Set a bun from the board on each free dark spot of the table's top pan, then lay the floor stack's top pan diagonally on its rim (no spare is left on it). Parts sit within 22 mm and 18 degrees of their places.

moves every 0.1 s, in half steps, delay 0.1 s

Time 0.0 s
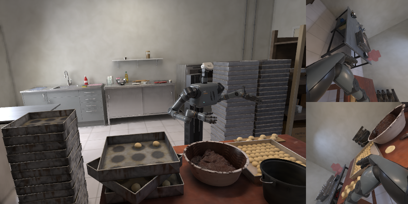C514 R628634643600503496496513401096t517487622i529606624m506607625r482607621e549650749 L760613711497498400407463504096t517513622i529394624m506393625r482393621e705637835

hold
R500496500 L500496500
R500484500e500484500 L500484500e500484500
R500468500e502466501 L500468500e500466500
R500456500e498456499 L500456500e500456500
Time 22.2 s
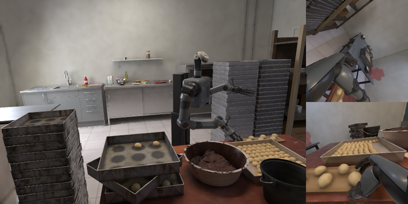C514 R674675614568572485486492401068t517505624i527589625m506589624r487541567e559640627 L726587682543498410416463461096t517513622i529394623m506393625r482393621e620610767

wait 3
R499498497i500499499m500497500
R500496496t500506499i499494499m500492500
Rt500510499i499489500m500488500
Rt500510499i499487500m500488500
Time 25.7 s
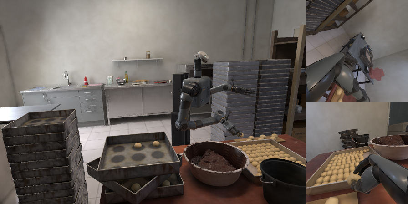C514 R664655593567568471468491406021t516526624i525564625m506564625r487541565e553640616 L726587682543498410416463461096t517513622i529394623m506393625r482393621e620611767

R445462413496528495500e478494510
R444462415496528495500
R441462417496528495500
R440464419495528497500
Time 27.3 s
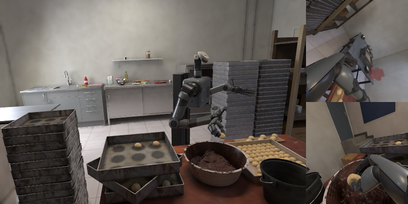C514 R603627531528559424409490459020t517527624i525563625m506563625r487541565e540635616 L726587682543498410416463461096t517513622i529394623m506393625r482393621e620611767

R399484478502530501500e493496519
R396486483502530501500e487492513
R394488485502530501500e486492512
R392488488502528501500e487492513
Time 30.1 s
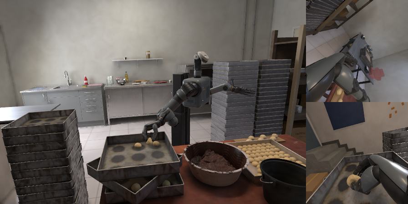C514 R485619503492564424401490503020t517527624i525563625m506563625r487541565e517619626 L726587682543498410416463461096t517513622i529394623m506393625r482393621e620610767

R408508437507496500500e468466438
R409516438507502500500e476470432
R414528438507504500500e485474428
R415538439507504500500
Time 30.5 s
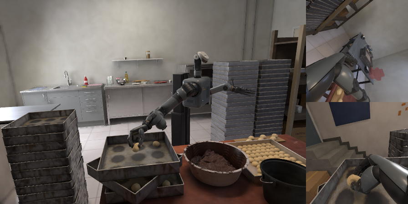C514 R466622489494569428400491499020t517527624i525563625m506563625r487541565e510612613 L726587682543498410416463461096t517513622i529394623m506393625r482393621e620611767

R419546444
R425550447502504501500
R441554459502504501500
R461552472502502501500
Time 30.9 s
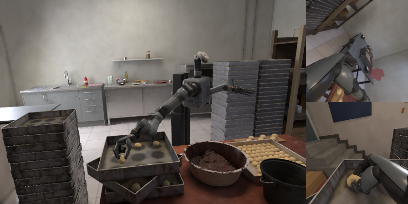C514 R449632477493571430400491501020t517527624i525563625m506563625r487541565e510608597 L726587682543498410416463461096t517513622i529394623m506393625r482393621e620611767

R478548486
R491538495e510500483
R498520499
hold
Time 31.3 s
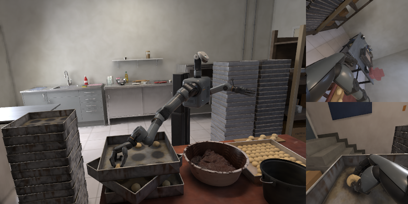C514 R445641475493572431400491501020t517527624i525563625m506563625r487541565e513607588 L726587682543498410416463461096t517513622i529394623m506393625r482393621e620611767

hold
hold
hold
hold
Rt499500500i500502500m500502500r500500501
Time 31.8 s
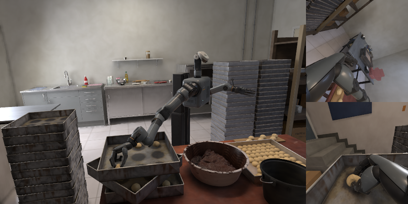C514 R445641475492572431400491501020t517527624i525563625m506563625r487541565e513607588 L726587682543498410416463461096t517513622i529394623m506393625r482393621e620610767

Rt500491501i501511501m500512501
R500498500t500481500i502521500m500520500
R500496500t500480499i502521499m500520499
R500494500t500486499i501515499m500515499
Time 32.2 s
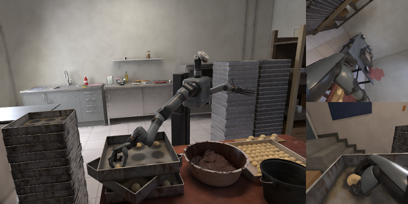C514 R445641475492572431400491501039t517518624i526574626m506574626r487541566e513607588 L726587682543498410416463461096t517513622i529394623m506393625r482393621e620610767

R502488501
R506462501
R511434505
R527412509500498500500
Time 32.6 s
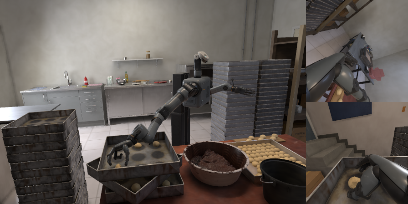C514 R446637475492572431400491501068t517505623i527589625m506589625r487541566e512606589 L726587682543498410416463461096t517513622i529394623m506393625r482393621e620610767

R546406516500494500500e473486540
R565416521500492500500e477492545
R580432526498492499500e486502546
R593456528497492501500e497516547
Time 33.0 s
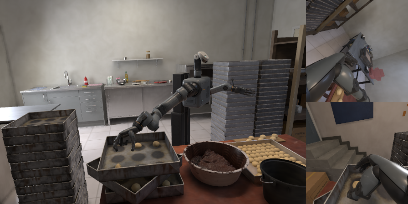C514 R457617479495571430400491498068t517504623i527589625m506589625r487541566e507604597 L726587682543498410416463461096t517513622i529394623m506393625r482393621e620611767

R601478531497490501500e503524549
R605496531498488499500e509528547
R607504532497488498500e513528543
R607506532496490500500e514528542
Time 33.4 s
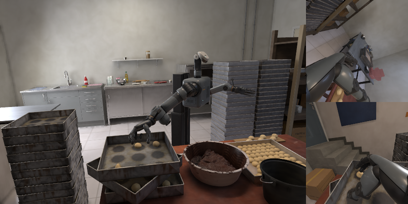C514 R476612485499570428401490492068t517504623i527589625m506589625r487541566e508608607 L726587682543498410416463461096t517513622i529394623m506393625r482393621e620611767

R607508532497490501500e517526538
R607508532497488498500e517524534
R608508533497488498500e519524530
R608508533497488498500e519522526
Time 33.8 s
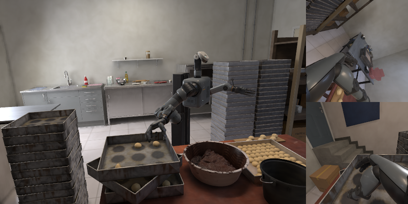C514 R502613493505567426402490484068t517504623i527589625m506589625r487541566e511614616 L726587682543498410416463461096t517513622i529394623m506393625r482393621e620610767

R608506531497488498500e520520521
R609508529497488498500e520520517
R609510529498488499500e520520512
R607510528498486499500e520518510
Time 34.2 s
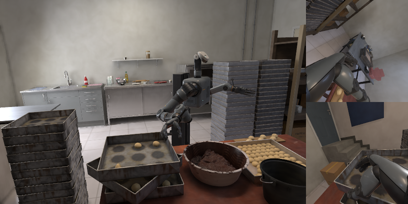C514 R525615500511565425403490477068t517504623i527589625m506589625r487541566e515619621 L726587682543498410416463461096t517513622i529394623m506393625r482393621e620611767

R608510526497486498500e518518504
R609512524497486498500e520518498
R609512524497486498500e520518494
R609512522498484499500e521516489
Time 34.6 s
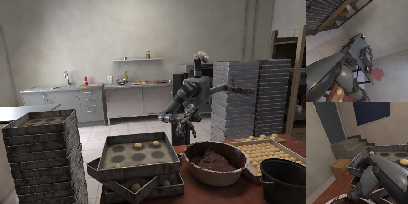C514 R548617506519563425406490468068t517504623i527589625m506589625r487541566e520623622 L726587682543498410416463461096t517513622i529394623m506393625r482393621e620611767

R608514519498484499500e522518483
R609516517497484498500e522518479
R607516516497482498500e523518474
R607516513498480499500e527518472
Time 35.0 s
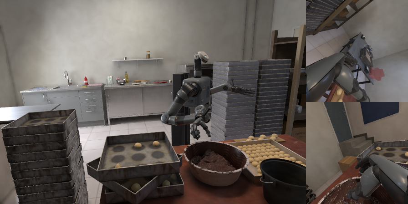C514 R572619510528561426410489458068t517504623i527589625m506589625r487541566e525627618 L726587682543498410416463461096t517513622i529394623m506393625r482393621e620611767

R607520513499480497500e529518471
R607520516499480497500e531516472
R604522521500480500500e531514477
R602522529500480500500e530514481
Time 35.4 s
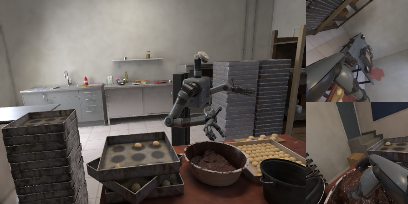C514 R595623514538560430417489446068t517504623i527589625m506589625r487541566e531631612 L726587682543498410416463461096t517513622i529394623m506393625r482393621e620611767

R600524535501480498500e529514483
R597526540501480498500e529514487
R594528546500480500500e530514493
R591528551500480500500e529512494
